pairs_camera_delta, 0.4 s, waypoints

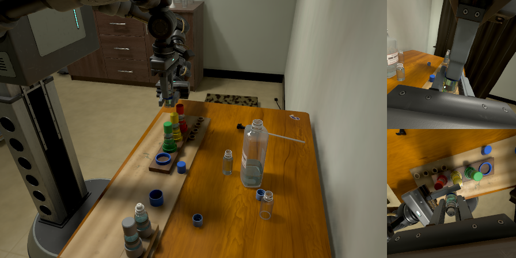R -82 -119 915, 2 83 55, -30 53 -79, 29. L -84 -84 916, -14 55 -83, -99 -7 12, 29. Base. Camera 590, -2 -84 -55

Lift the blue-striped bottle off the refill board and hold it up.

R: rotation rx=+0.1 ry=+0.4 rz=+0.2 grip=+12 | L: position x=-1 y=+0 z=+0 rotation rx=-0.1 ry=+0.2 rz=-0.3 grip=-9 | base forward=+0 left=+0 turn_left=+0.0
